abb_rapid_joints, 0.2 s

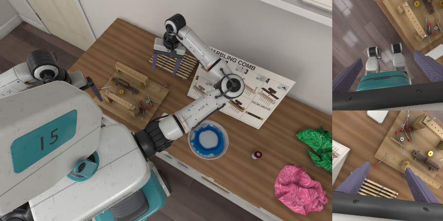R joints 6 99 12 103 -67 101 -125, 352 -442 205, 2 18 -98, 60 78 15, 88. L joints 129 4 -84 90 -50 97 -89, 301 -53 313, 0 0 -100, 0 -100 0, 128. Torso joints 297. Base. Camera -125 -171 993, 34 -20 -92, -51 -86 0
T_ROB_R: MoveAbsJ [6.3,99.2,11.6,103.3,-66.8,101.0,-125.2], vmax, fine, tool0;
T_ROB_R: g_MoveTo 88.0;
T_ROB_L: MoveAbsJ [129.4,4.0,-83.8,89.8,-50.4,97.3,-89.3], vmax, fine, tool0;
T_ROB_L: g_MoveTo 128.0;
Set_torso [297.1];
Set_base [0.0,0.0,0.0];

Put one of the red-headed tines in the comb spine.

T_ROB_R: MoveAbsJ [6.5,88.3,9.2,98.5,-74.9,102.6,-112.4], vmax, fine, tool0;
T_ROB_R: g_MoveTo 48.0;
Set_base [0.0,0.1,0.0];
